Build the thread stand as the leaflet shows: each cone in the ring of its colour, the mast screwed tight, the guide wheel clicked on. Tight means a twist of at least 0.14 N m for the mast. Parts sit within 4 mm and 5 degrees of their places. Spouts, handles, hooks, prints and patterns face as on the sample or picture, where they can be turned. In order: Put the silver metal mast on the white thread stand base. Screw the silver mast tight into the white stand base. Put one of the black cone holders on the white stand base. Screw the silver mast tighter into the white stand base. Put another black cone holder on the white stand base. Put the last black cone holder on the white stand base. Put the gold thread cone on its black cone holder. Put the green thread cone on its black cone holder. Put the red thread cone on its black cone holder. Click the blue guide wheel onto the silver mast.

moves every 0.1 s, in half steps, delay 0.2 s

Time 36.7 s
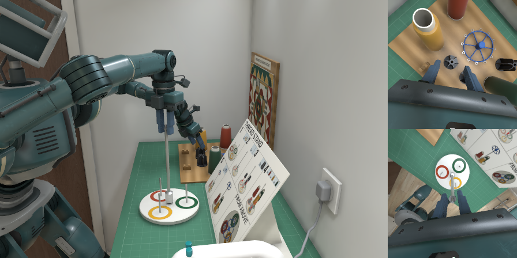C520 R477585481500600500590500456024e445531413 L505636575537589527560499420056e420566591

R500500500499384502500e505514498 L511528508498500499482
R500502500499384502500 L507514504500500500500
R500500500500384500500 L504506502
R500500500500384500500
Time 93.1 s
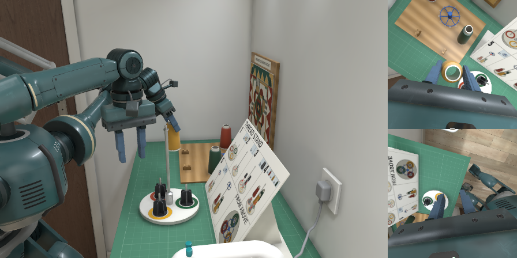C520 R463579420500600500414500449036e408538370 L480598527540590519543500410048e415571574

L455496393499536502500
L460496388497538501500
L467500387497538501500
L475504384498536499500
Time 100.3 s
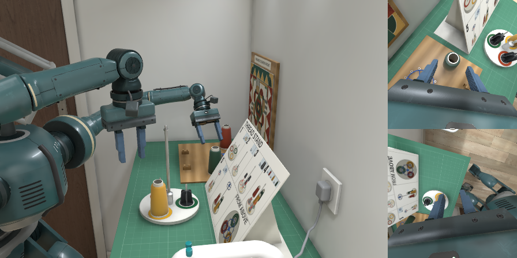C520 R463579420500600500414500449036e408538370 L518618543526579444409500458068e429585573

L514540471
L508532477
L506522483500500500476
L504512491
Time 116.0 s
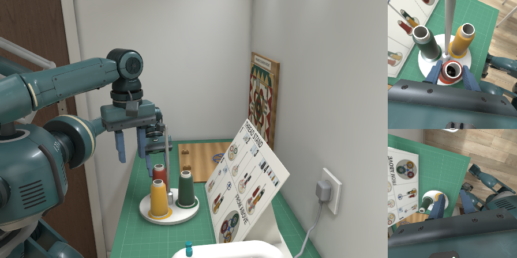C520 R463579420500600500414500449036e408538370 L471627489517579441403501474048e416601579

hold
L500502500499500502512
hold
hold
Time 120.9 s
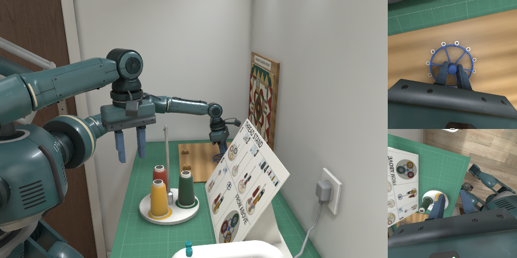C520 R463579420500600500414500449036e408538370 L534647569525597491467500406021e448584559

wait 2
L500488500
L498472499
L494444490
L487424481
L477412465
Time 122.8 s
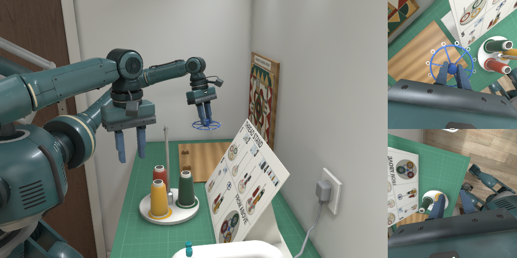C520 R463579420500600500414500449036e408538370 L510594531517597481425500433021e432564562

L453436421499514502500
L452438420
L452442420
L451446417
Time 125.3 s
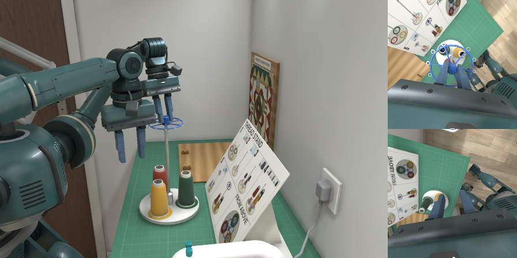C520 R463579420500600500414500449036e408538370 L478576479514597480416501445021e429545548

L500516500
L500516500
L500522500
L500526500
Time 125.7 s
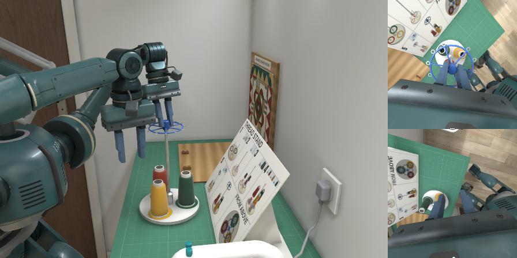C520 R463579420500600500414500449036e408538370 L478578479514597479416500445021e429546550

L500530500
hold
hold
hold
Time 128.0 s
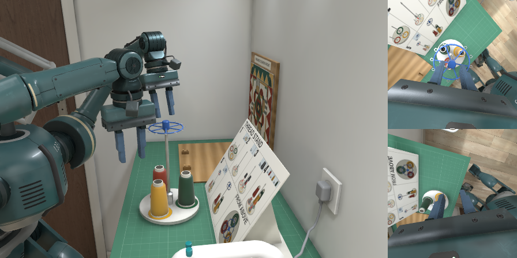C520 R463579420500600500414500449036e408538370 L477569480514597480416501446036e428543547

L425476566
L424490568500500500500
L427498565
L440502553e477540544
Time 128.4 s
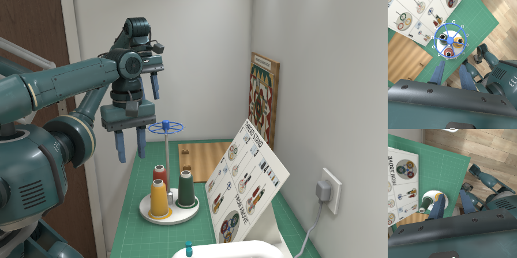C520 R463579420500600500414500449036e408538370 L463561492515597480416501445036e419545554

L459502536
L478502518
hold
L497500501
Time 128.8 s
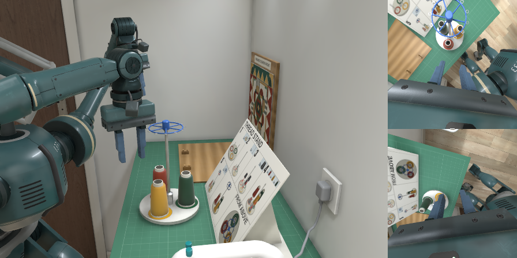C520 R463579420500600500414500449036e408538370 L452561502515597480416501446036e414553564

hold
hold
hold
hold
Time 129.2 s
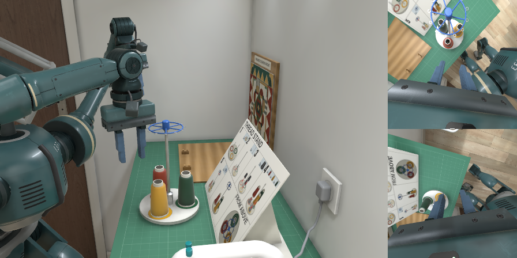C520 R463579420500600500414500449036e408538370 L452561502514597480416501446036e413554565

hold
hold
hold
hold
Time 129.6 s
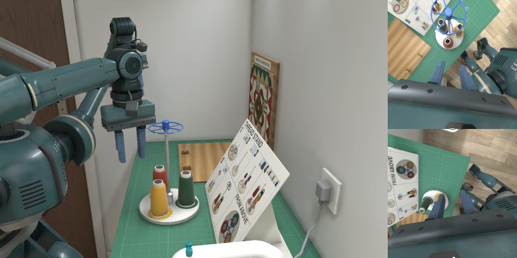C520 R463579420500600500414500449036e408538370 L452561502514597480416501446036e413553565

done
